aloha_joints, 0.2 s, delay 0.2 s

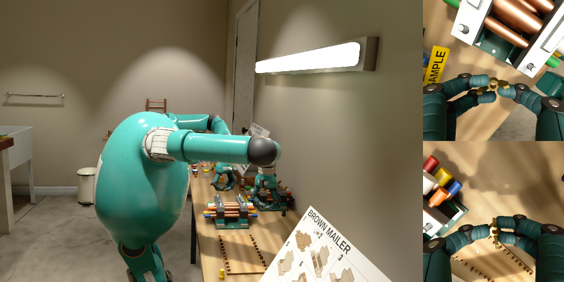R joints 88 62 -81 112 87 -78 116, 436 -182 106, 4 -2 -100, 67 -74 4, 6, tips 0 -13 128, 12 10 130, -12 11 130. L joints 93 42 -81 122 -95 83 -63, 328 45 107, 1 1 -100, -95 -31 -1, 5, tips 0 13 129, 12 -13 131, -12 -3 129. Torso joints 476. Base. Camera -98 -1307 607, 25 95 -19, 97 -25 3
[1.617, 0.738, -1.413, 2.128, -1.661, 1.443, -1.100, 0.04, 0.000, 0.013, 0.129, 0.012, -0.013, 0.131, -0.012, -0.003, 0.129, 1.540, 1.087, -1.416, 1.947, 1.510, -1.360, 2.030, 0.05, 0.000, -0.013, 0.128, 0.012, 0.010, 0.130, -0.012, 0.011, 0.130, 0.476, 0.000, 0.000, 0.000]

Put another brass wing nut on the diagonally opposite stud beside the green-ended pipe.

[1.669, 0.664, -1.373, 2.239, -1.621, 1.487, -0.387, 0.00, 0.000, 0.007, 0.126, 0.012, -0.005, 0.127, -0.012, -0.002, 0.128, 1.628, 1.051, -1.418, 2.175, 1.515, -1.407, 1.903, 0.00, 0.000, -0.008, 0.126, 0.012, 0.006, 0.128, -0.012, 0.004, 0.126, 0.476, 0.000, 0.000, 0.000]
